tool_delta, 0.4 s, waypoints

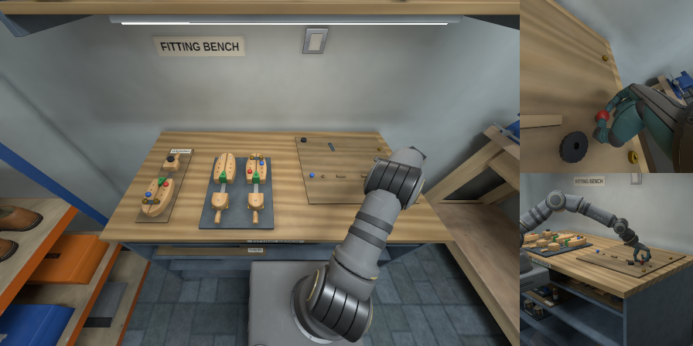R 550 601 504, 0 100 0, 66 0 75, 7, tips 15 24 90, 15 52 92, 6 37 58. Base. Head 0 49. Camera 623, 0 76 65, 100 0 0

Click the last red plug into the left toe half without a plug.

R519483469500500500493t501506497i501493497m500500497 B500500500 E498499
